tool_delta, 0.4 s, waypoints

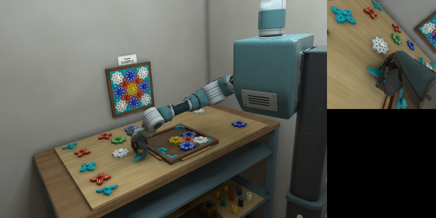R -148 550 977, 1 100 -1, -66 2 75, 3, tips 18 34 106, 18 60 108, 6 44 65, -10 41 59, -21 40 53. Base. Camera 580, -3 33 94, 100 8 0

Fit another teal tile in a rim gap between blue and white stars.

R470484465500500500497t501506498i501493497m500500498r500501498l500501498
